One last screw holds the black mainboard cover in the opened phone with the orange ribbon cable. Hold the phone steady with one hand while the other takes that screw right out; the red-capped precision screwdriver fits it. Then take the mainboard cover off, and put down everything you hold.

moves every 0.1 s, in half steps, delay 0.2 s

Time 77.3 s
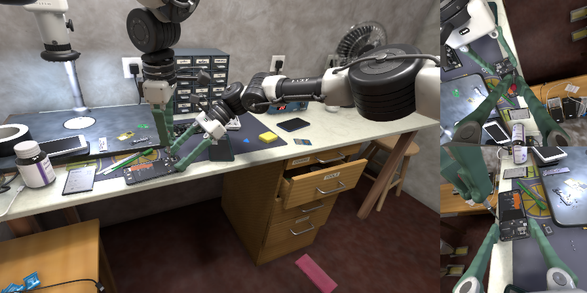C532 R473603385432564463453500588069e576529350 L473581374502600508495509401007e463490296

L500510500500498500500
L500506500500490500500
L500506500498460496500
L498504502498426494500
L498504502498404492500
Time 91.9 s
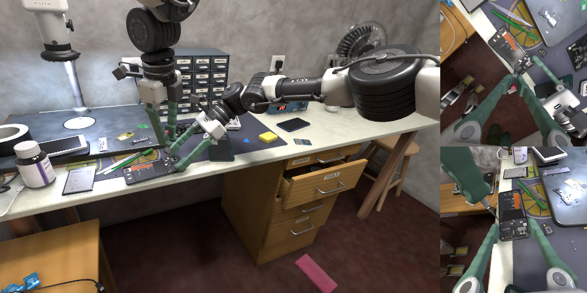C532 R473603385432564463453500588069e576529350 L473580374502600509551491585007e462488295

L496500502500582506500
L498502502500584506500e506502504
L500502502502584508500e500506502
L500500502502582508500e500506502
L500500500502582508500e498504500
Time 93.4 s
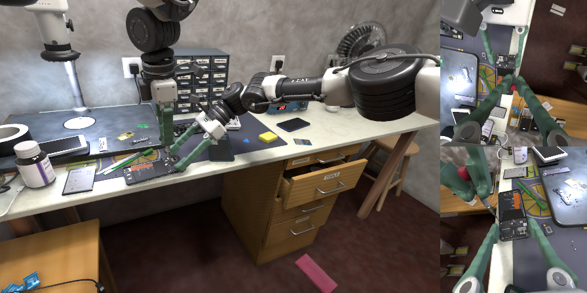C532 R473603385432564463453500588069e576529351 L473580374502600509535507407007e463490296

L502502500498526502500
hold
L500502500500502500500
hold
hold
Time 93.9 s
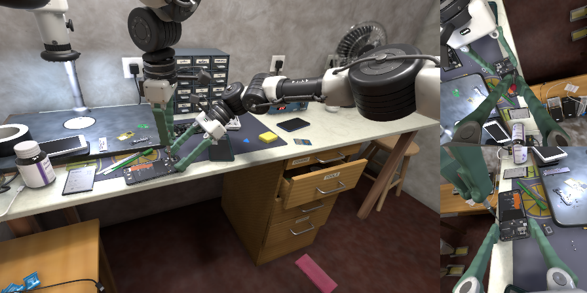C532 R473603385432564463453500588069e576529351 L473580375502600508495508400007e464490296

hold
L498504500
L498506500
L498510500
L500512502
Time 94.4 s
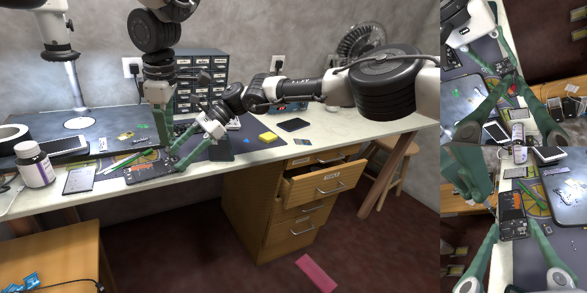C532 R473603385432564463453500588069e576529351 L473581374502600508495508400007e464490296

hold
L500506502500492500500
L498506500500462496500
L498506500500428494500
L498506500498406492500
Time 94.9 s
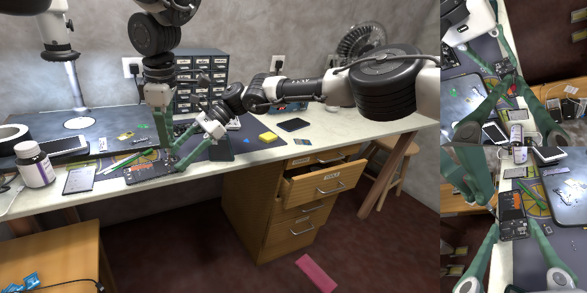C532 R473603385432564464453500588069e576529351 L473582374502600508506508401007e463492296

L498506500498398490500
L498506500498394490500
L498506500498392490500
L500506500498396492500
L500506500496400492500
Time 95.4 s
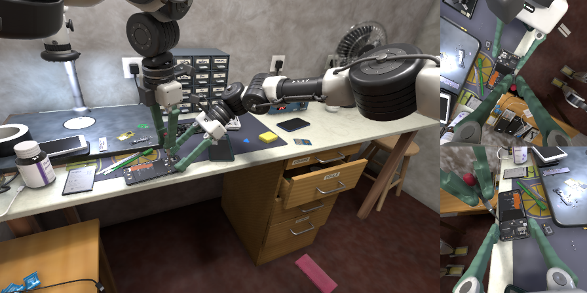C532 R473603385432564464453500588069e576528351 L472582374502600509584503445007e462497297

L500506500496402490500
L500506498498402490500
L500506498498402492500
L500506498498402492500
L502504500496402492500
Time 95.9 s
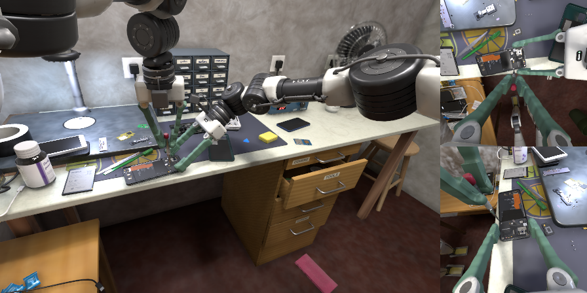C532 R473603385432564464453500588069e576528351 L473582374502600509595495532007e461500297

L500504500496402490500
L500506500498402490500
L500506500498402490500
L502504500496402492500
L502504502496402492500
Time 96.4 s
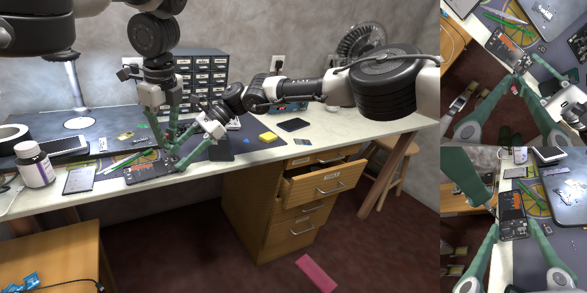C532 R473603385432564464453500588069e576528351 L473582374502600509533491594007e461500297

L502504502498404492500
L500504500498420492500e498492498
L500504500498444494500e500484498
L500500500498468496500
L500492500
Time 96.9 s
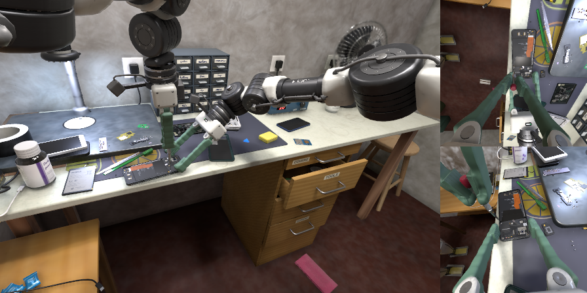C532 R473603385432564464453500588069e576528351 L473582374502600509460493591007e462498297

L498490502500510500500e502480496
L498492502500528502500e502470496
Re496500496 L500496500502556506500e500464492
L500500498502584508500
L496496500502592508500
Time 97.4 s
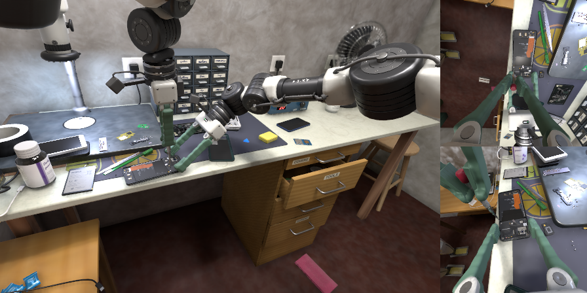C532 R473603385432564463453500588069e577528351 L473581374502600508476493597007e463492296

L498506498502588506500
L498500502502586506500
L498502500502584508500e500492496
L498500502502584508500e498498502
L498500502502584508500e498506502
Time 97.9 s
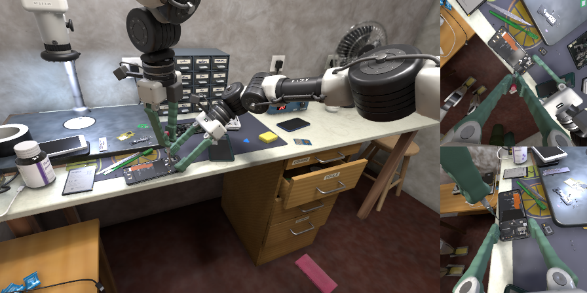C532 R473603385432564463453500588069e576529350 L473580374502600508555492583007e463487295

L498500502502584506500
L498500500502584506500e496502498
L498500500502586508500e498504500
L498502502502586508500e502504500
L500502502502584508500e502504500
